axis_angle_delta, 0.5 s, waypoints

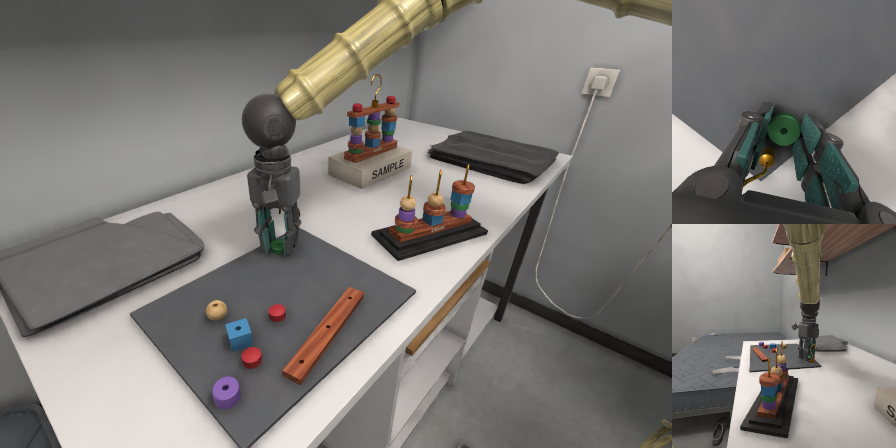R 839 -48 810, -1 0 -100, 96 28 -1, 35. Camera 457 412 1204, 41 -75 -52, -87 -49 1

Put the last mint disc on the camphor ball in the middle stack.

position: 0.0 0.0 1.2; rotation: -0.17 -0.97 -0.20 0.1; gripper: 2.4
